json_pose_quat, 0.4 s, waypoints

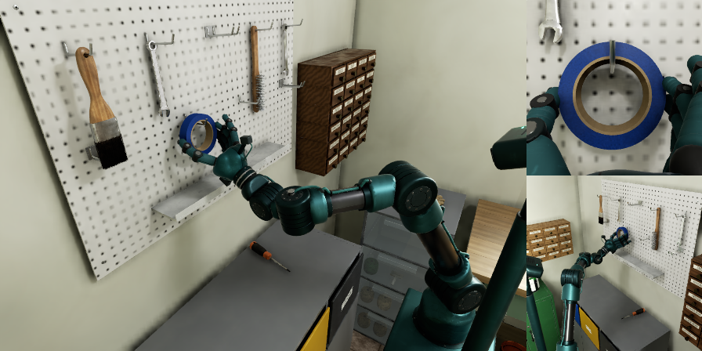R 668 363 567, 86 -3 50, -3 -100 0, 104, tips 0 -64 144, 35 78 145, 12 58 147, -12 59 146, -35 77 145. Camera 65 928 878, 52 -71 -47, -82 -58 -3
{"arm": {"position": [0.668, 0.363, 0.567], "rotation": [0.016, 0.498, -0.006, 0.867], "gripper": 0.104, "thumb": [0.000, -0.064, 0.144], "index": [0.035, 0.078, 0.145], "middle": [0.012, 0.058, 0.147], "ring": [-0.012, 0.059, 0.146], "little": [-0.035, 0.077, 0.145]}}

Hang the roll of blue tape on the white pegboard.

{"arm": {"position": [0.669, 0.363, 0.563], "rotation": [0.017, 0.497, -0.007, 0.867], "gripper": 0.106, "thumb": [0.000, -0.065, 0.144], "middle": [0.012, 0.059, 0.147], "ring": [-0.012, 0.060, 0.146], "little": [-0.035, 0.078, 0.145]}}
